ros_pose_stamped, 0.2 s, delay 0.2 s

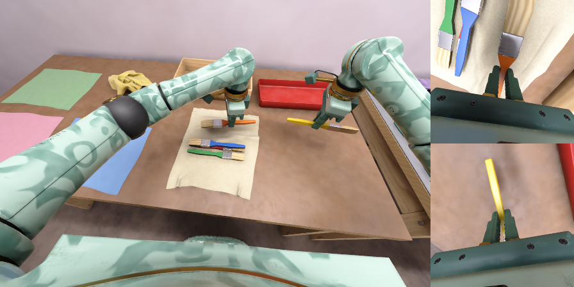R 515 -306 92, 1 -1 -100, 94 -34 1, 9. L 538 -31 53, 1 1 -100, 99 12 1, 12. Base. Camera 169 4 481, 54 3 -84, 6 -100 0
right_pose: {position: {x: 0.5149, y: -0.3056, z: 0.0920}, orientation: {x: 0.818, y: 0.575, z: -0.001, w: 0.007}}
right_gripper: {position: 0.0095}
left_pose: {position: {x: 0.5385, y: -0.0307, z: 0.0530}, orientation: {x: 0.663, y: 0.749, z: 0.006, w: 0.000}}
left_gripper: {position: 0.0123}
base: {forward: 0.0000, left: 0.0000, turn_left: 0.000}

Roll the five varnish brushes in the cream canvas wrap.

right_pose: {position: {x: 0.5148, y: -0.3057, z: 0.0921}, orientation: {x: 0.818, y: 0.575, z: -0.002, w: 0.008}}
right_gripper: {position: 0.0071}
left_pose: {position: {x: 0.4730, y: -0.0079, z: 0.0574}, orientation: {x: 0.720, y: 0.694, z: 0.004, w: -0.004}}
left_gripper: {position: 0.0087}
base: {forward: 0.0001, left: -0.0002, turn_left: 0.000}
